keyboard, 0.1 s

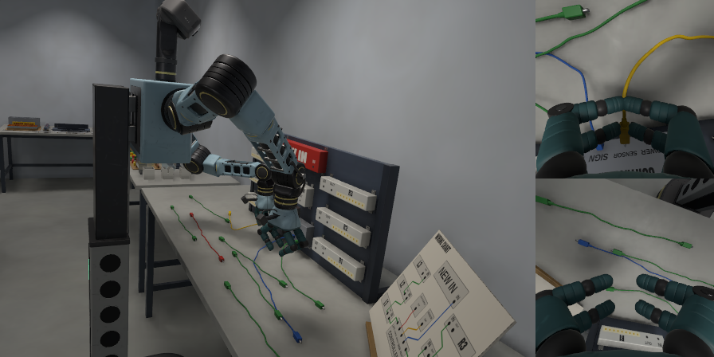R 73 416 937, 1 100 2, -68 -1 73, 24, tips 19 -20 109, 19 20 109, -19 20 109, -19 -20 109. L 32 511 1384, 4 100 1, -24 0 97, 0, tips 19 4 108, 19 -6 107, -19 -11 108, -19 11 108. Base. Camera 589, 2 22 97, 100 -9 0

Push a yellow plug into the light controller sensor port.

L> d6 f10 s1 q2
